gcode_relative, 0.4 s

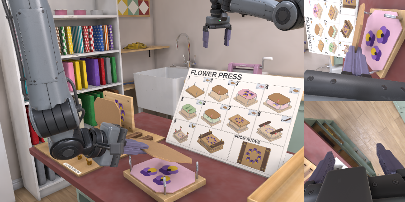R 662 -126 1200, 16 -3 -99, -2 -100 3, 94. L 145 356 982, 33 -86 -38, -12 36 -93, 3. Base. Camera -509 491 1286, 94 -24 -26, -26 -96 -4

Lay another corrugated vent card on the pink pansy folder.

T2 G91 G1 X-0.7 Y-1.1 Z-4.0 A-0.3 B0.7 C0.7 S0.0
